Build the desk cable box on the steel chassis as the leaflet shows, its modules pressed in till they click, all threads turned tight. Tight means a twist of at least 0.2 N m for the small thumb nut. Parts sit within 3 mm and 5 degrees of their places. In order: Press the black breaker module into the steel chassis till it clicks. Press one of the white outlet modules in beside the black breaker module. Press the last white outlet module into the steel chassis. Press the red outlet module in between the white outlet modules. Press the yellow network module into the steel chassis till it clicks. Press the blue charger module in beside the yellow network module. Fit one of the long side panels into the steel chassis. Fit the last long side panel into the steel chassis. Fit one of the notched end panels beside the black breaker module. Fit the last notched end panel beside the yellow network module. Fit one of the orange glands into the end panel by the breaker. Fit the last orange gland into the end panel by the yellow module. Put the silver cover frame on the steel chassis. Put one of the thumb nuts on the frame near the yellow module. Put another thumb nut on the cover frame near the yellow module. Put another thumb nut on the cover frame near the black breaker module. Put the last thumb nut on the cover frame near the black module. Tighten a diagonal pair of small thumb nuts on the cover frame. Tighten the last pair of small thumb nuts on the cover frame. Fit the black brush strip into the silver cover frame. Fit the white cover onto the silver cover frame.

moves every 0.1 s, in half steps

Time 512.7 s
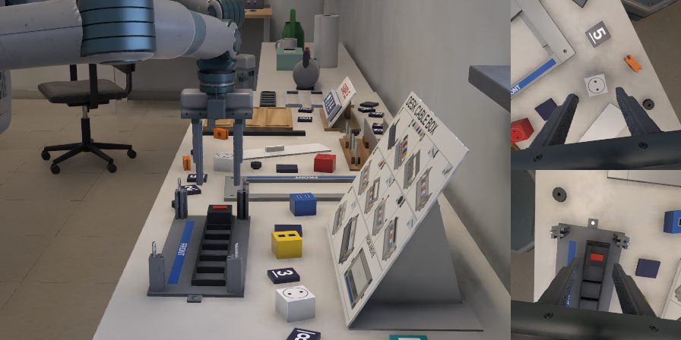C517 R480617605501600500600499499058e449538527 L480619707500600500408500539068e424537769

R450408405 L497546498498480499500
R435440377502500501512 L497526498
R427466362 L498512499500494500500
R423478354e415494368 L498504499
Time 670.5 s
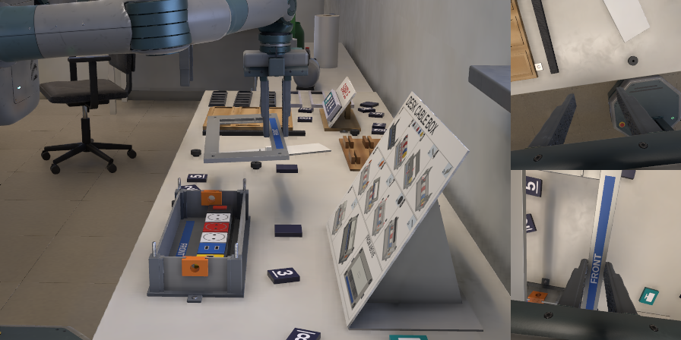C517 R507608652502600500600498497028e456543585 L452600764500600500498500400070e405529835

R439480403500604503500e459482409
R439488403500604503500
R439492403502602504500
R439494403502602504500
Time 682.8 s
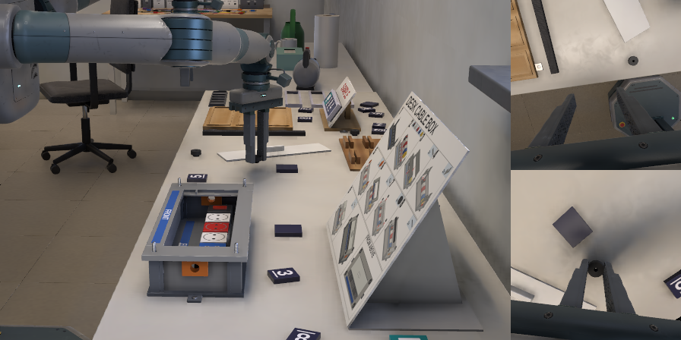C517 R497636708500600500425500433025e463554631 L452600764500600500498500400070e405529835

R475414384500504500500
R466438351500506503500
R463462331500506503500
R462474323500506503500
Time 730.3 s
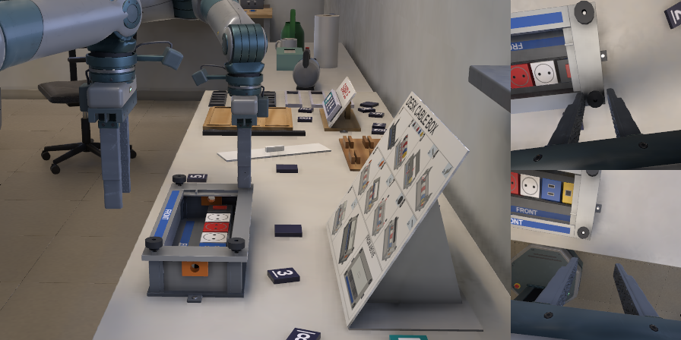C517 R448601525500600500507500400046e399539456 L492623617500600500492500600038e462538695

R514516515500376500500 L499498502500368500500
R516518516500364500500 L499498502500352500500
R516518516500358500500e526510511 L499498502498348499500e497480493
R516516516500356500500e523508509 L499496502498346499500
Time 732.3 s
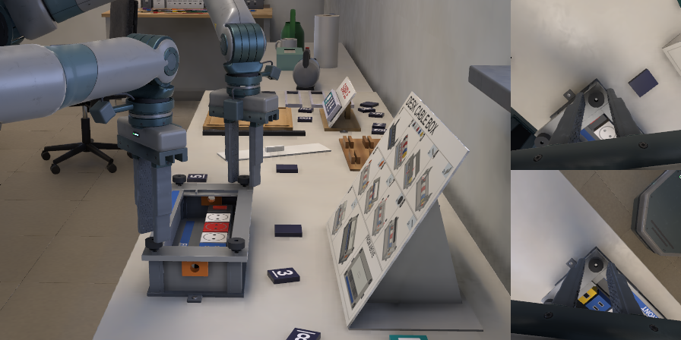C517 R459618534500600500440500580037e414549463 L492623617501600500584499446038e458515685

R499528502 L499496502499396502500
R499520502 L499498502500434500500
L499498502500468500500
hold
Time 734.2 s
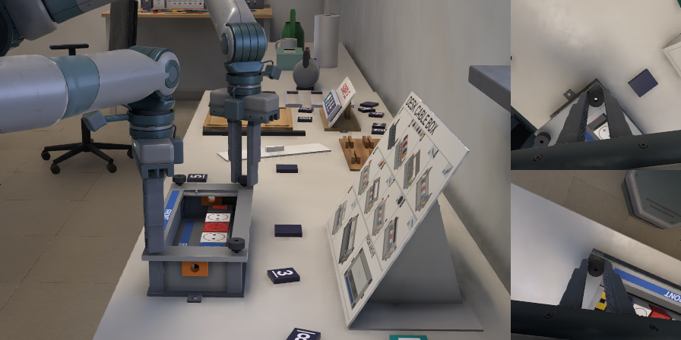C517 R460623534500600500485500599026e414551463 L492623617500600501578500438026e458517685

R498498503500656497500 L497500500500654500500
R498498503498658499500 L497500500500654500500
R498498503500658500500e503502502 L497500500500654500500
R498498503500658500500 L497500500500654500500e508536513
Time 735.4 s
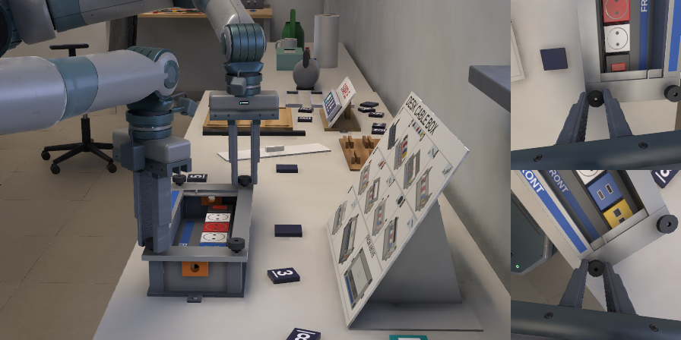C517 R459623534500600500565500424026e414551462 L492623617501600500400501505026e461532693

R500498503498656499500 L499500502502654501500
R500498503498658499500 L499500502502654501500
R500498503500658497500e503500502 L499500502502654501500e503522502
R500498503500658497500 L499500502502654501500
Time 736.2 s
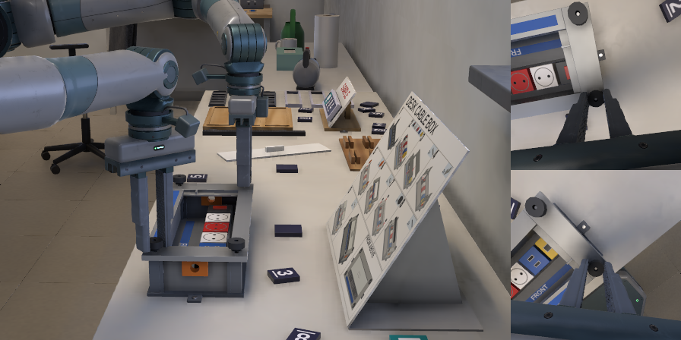C517 R459623534500600500415500447026e414551462 L492623617500600500517500599026e462538695

R500498503500650500500e503496502 L499500502500648500500
R500498503500610500500 L499500502500608500500
hold
R499498502500526500500
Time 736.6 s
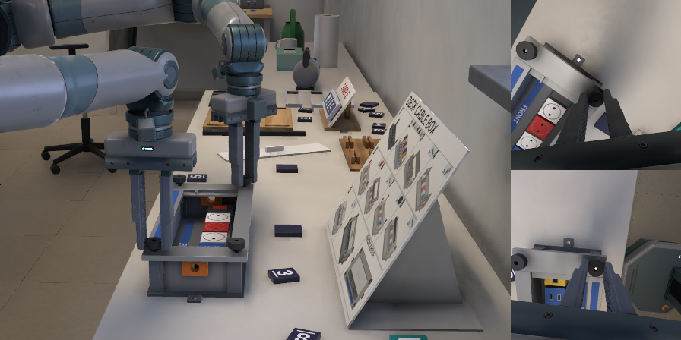C517 R459623534500600500401500510026e414551463 L492623617500600500573500568026e462540695

hold
hold
hold
hold
R499498502500500500511 L499500502500500500511
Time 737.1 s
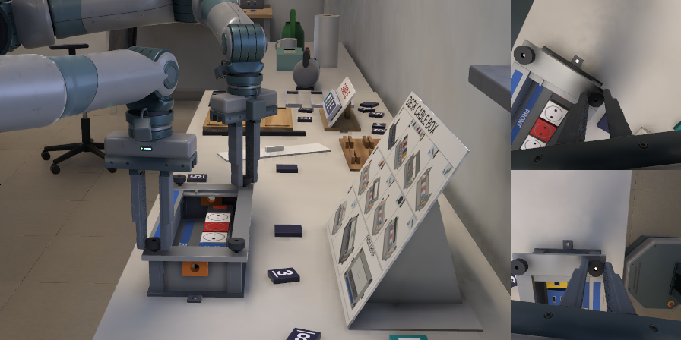C517 R459623534500600500401500514026e414551463 L492623617500600500575500566026e462540695

hold
hold
R499498502
R499498502500474500500 L496496502500476500500
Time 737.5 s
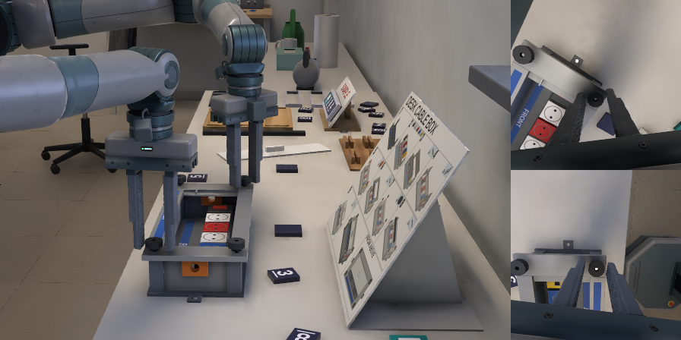C517 R460623534500600500401500514037e414551462 L493623617500600500575500566037e462540695

R499498502500430500500 L496496502500432500500
R499498502500388500500 L499498502500390500500e500488493
R498498503498364499500 L499498502498364499500
R499498502498354499500 L499498502498352499500
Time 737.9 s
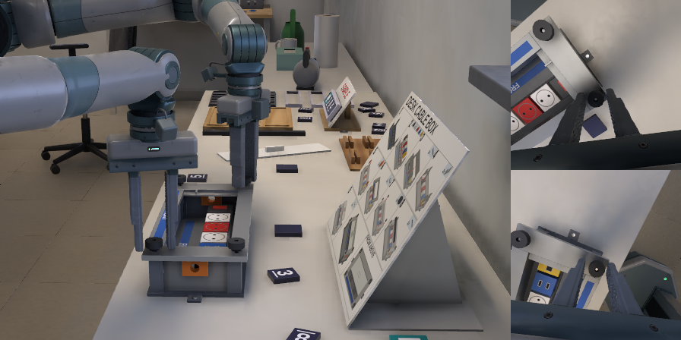C517 R460623534500600500406500467037e414551463 L492623617500600500538500593037e462538695

R496498502500350500500e503502502 L497498500498348499500
R497498500500348500500 L498498503500348500500e499482492
R499498502500348500500 L499498502500348500500
R499496502500348500500 L499498502500348500500
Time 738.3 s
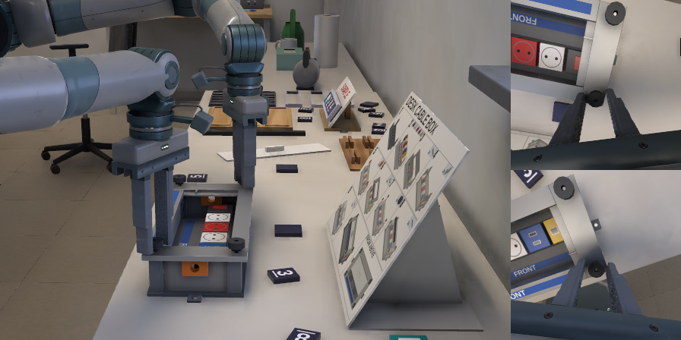C517 R460623534500600500460500408037e414551463 L492623617500600500457500590037e462536694

R499496502500348500500e503500502 L497498500498348499500
R499498502500348500500 L499498502498348499500
R499498502500348500500 L498498503498348499500
R499498502500348500500e502498501 L497498500498348499500e498480489
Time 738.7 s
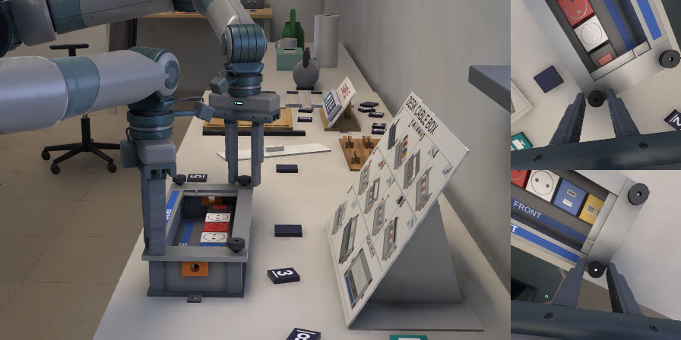C517 R460623534500600500541500409037e414551463 L492623617501600500404500529037e461533693

R497498500500348500500 L496498502500350500500
R496498502500348500500 L497498500500350500500
R496498502500348500500 L499498502498348499500e497476488
R499498502500350500500e503500502 L499498502498348499500
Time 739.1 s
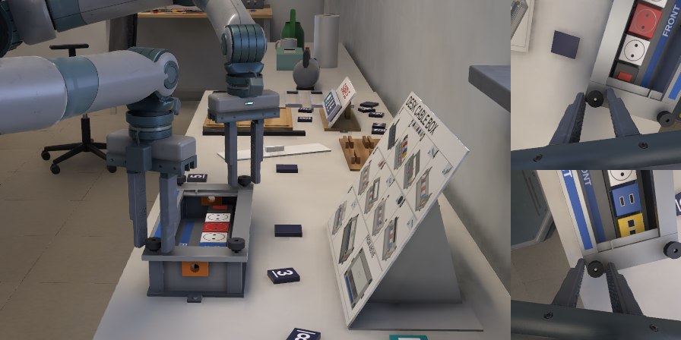C517 R459623534500600500595500469037e414551463 L492623617500600501414500449037e461529692

R499498502500350500500 L499498502498348499500
R499498502500348500500 L498496503498348499500
R499498502500348500500e502496501 L498498503500348500500
R499498502500348500500 L499498502500348500500e494474481
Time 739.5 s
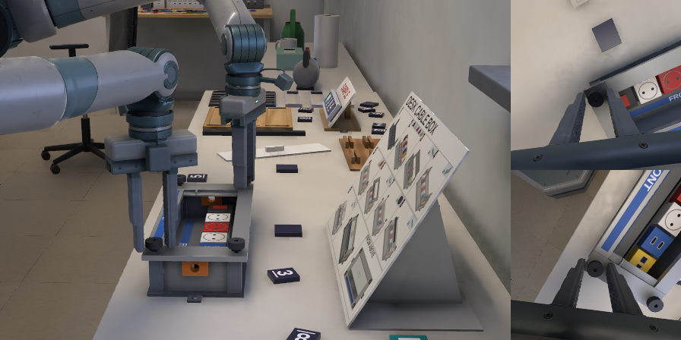C517 R460623534500600500587500549037e414551462 L492623617500600500479500402037e460524690

R499496502500348500500 L499498502500348500500
R498496503500348500500 L499498502500348500500
R496498502500348500500 L499498502498348499500
R496498502498348499500 L498498503498348499500e493466473
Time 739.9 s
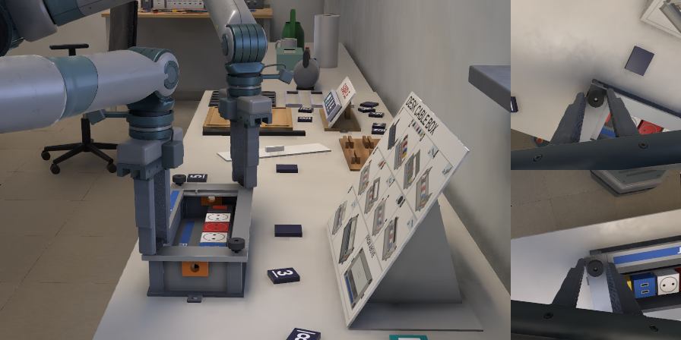C517 R460623534500600500523500597037e414551462 L492623617500600500559500419037e459519687

R499498502498366499500 L499498502500366500500
R499498502498408499500 L497496500500408500500
R499498502499452502463 L499498502500452500463
L498498503
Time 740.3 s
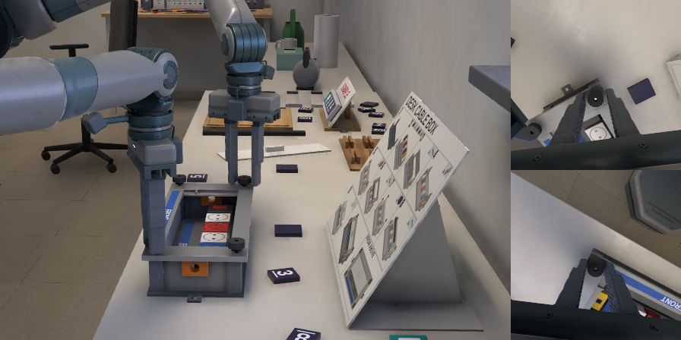C517 R460623534500600500465500594025e414552462 L492623617500600500594500465032e457515684

hold
hold
R499498502500516500500 L499498502500518500500
R499498502500558500500e502496501 L499498502500560500500
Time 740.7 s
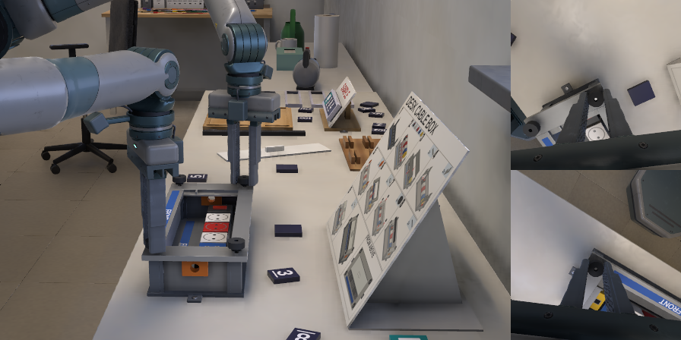C517 R460623534500600500464500593024e414552463 L492623617500600500594500466026e457515684

R499498502500600500500 L499498502500602500500
R499498502500630500500 L499498502500632500500
R498498503500642500500e502498501 L499498502500644500500
R498498503501644498500 L499500502500648500500
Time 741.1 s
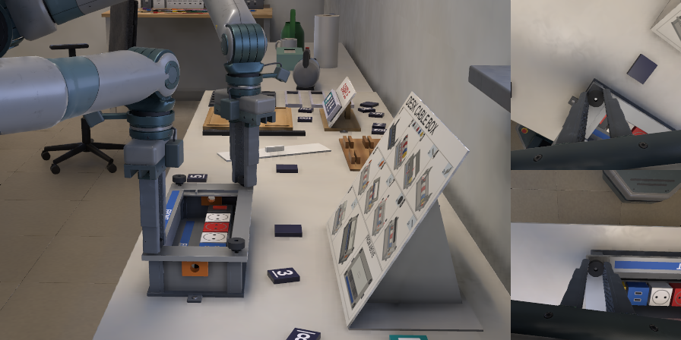C517 R460623534500600500523500597024e414551463 L492623617500600500557500418026e459519687

R498498503501646498500 L499500502500650500500
R498498503500646500500 L499500502500650500500e508536513
R499498504500648500500e505500503 L499500502500652500500
R499498504500648500500 L499500502500652500500
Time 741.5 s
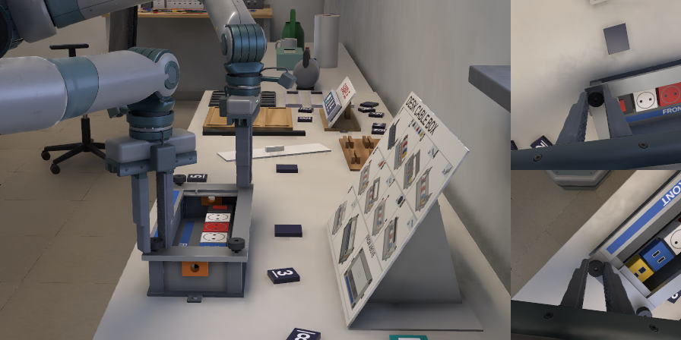C517 R459623534500600500586500551024e414551463 L492623617500600500479500402026e460525690

R499498504498648499500 L499500502500652500500
R499498504498646499500 L499500502500650500500
R499498504498646499500e503498502 L499500502500650500500
R499498504501646498500 L499500502500650500500e505528503
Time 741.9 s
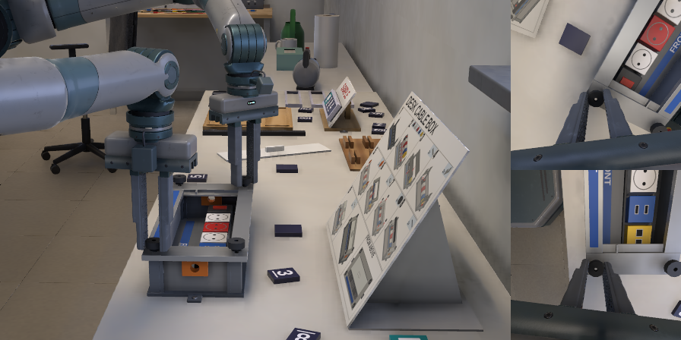C517 R459623534500600499596500473024e414551463 L492623617500600500414500450026e461529692

R499498504501648498500 L497500500500652500500
R499498504501648498500 L497500500500652500500
R500498503501648498500 L497500500500652500500
R500498503500646497500 L497500500500652500500
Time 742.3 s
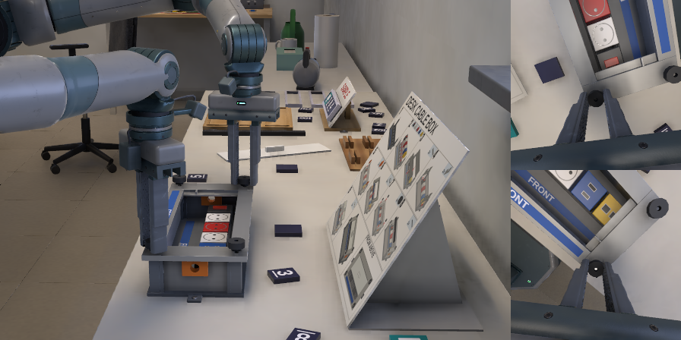C517 R459623534499600500547500412024e414551463 L492623617500600500405500530026e461533694

R502498504500646497500e503502502 L497500500500650500500e503520502
R502498504498648499500 L497500500500650500500
R500498503498648499500 L499500502500650500500
R500498503498648499500e505500503 L499500502501652498500
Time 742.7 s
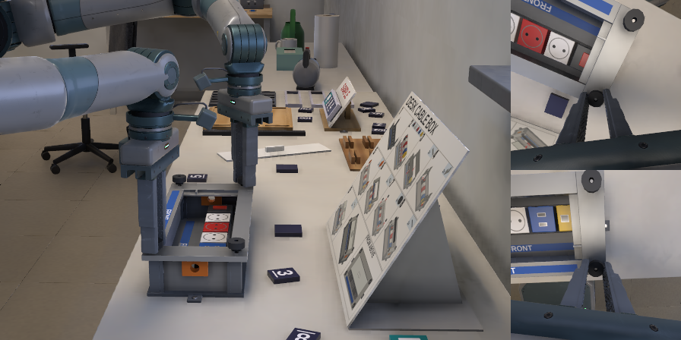C517 R459623534499600500479500402024e414551463 L492623617500600500448500585026e462536695

R500498503498646499500 L497500500501652498500
R500498503498646499500 L497500500501652498500
R500498503498648499500e505498503 L497500500502650501500e503516495
R500498503498648499500 L497500500502650501500
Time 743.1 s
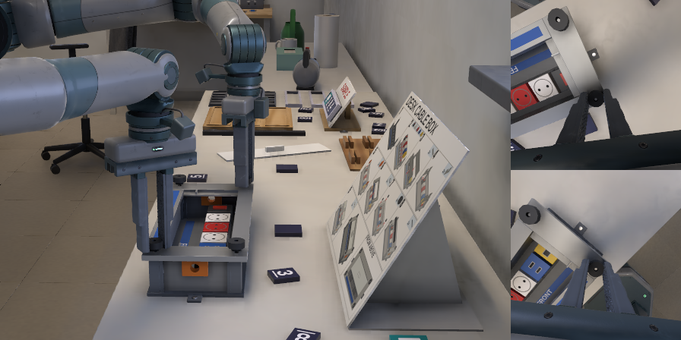C517 R459623534500600500410500456024e414552462 L492623617501600500537500593026e462539695

R500498503498632499500 L499500502502634501500
R500498503498590499500 L499500502500592500500
hold
hold
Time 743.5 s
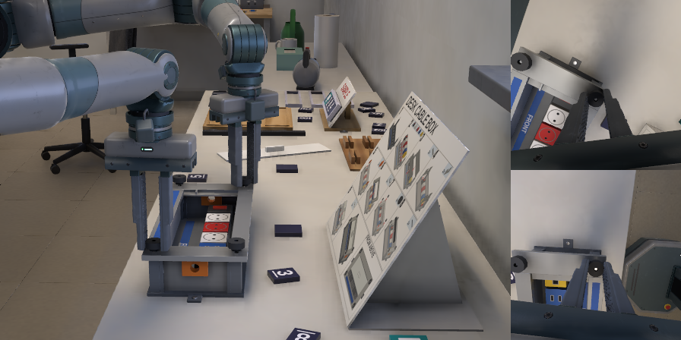C517 R459623534500600500401500512024e414552463 L492623617500600500582500557026e462541696

hold
R499498502
R499498502500500500513 L499500502500502500511
hold
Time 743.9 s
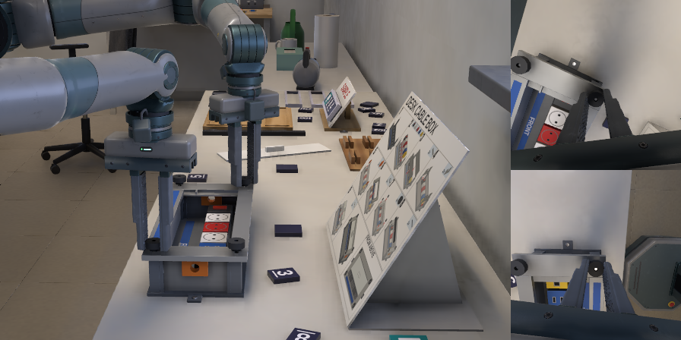C517 R459623534500600500401500514024e414552463 L492623617500600500584500555026e462541696

hold
hold
R497498500500496500500 L496496502501496498500
R499498502500462500500 L496496502501462498500
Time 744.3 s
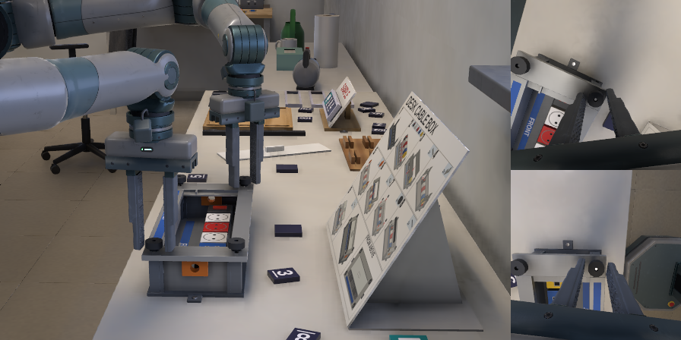C517 R460623534500600500401500514037e414552463 L492623617500600500584500555037e462541695

R499498502500416500500e503496502 L496498502498418499500e500490497
R499498502500378500500 L499498502498378499500
R499498502500358500500 L499498502498358499500
R499496502500352500500 L499498502500352500500
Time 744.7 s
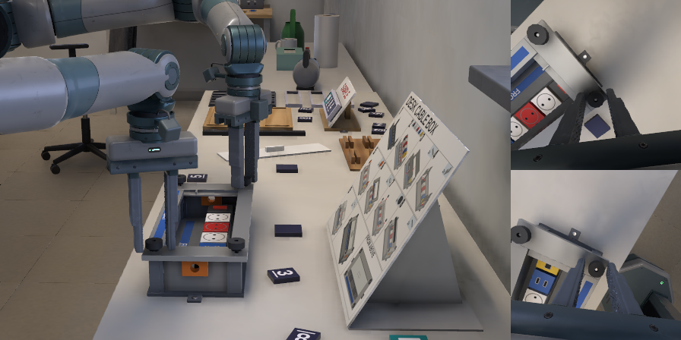C517 R460623534500600500408500461037e414551463 L492623617501600500544499590037e462539695

R499498502500350500500e503498502 L497498500500350500500e499488494
R499498502500348500500 L499498502500348500500
R498498503500348500500 L499498502498348499500
R498496503500348500500 L498498503498348499500e498484496
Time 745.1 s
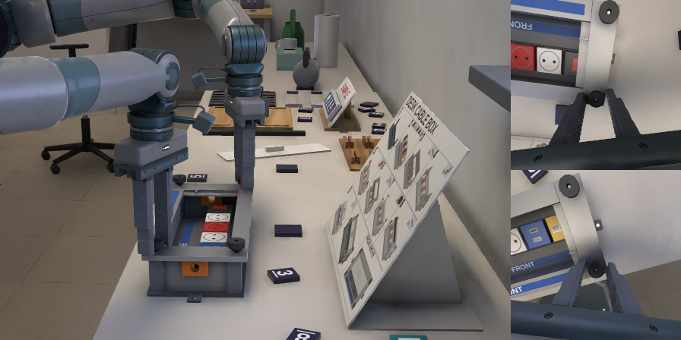C517 R460623534500600500466500406037e414551463 L492623617500600501464499593037e462537694

R498498503500348500500 L498498503498348499500
R497498500500348500500e502500501 L499498502498348499500
R497498500500348500500 L499498502498348499500
R497498500500348500500 L499498502498348499500e498480489
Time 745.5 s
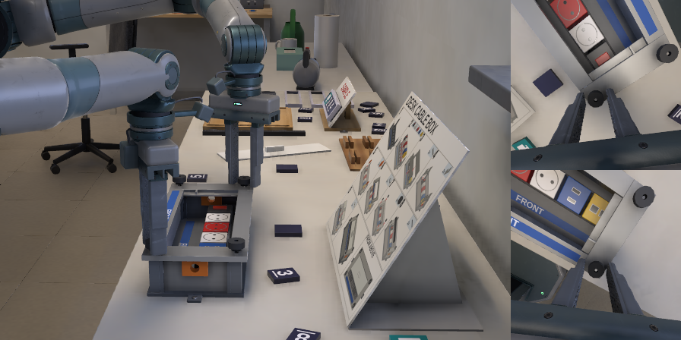C517 R460623534500600500547500411037e414551463 L492623617500600501407500536037e461534693

R499498502500348500500e503500502 L497498500498348499500
R499498502500348500500 L496498502498348499500
R499498502500350500500 L497498500498348499500
R499498502500350500500e502498501 L498498503500348500500
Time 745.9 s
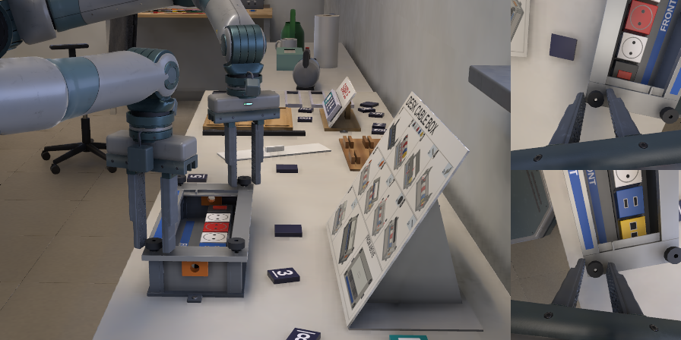C517 R460623534500600500597500475037e414552463 L492623617501600500410501455037e461530692

R499498502500348500500 L499498502497348500500
R499498502500348500500 L499498502500348500500e496474482
R499498502500348500500 L499498502498348499500
R498496503500348500500e503500502 L499496502500348500500
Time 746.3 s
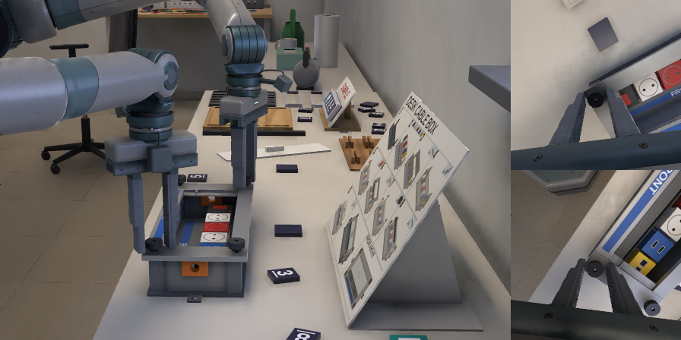C517 R460623534500600500584500554037e414552462 L492623617500600500473500404037e460526690

R497496500499348502500 L499498502498350499500
R496498502499348502500 L499498502500350500500
R499498502499348502500e507498505 L498500503500348500500
R499498502500348500500 L498498503500348500500e491468474
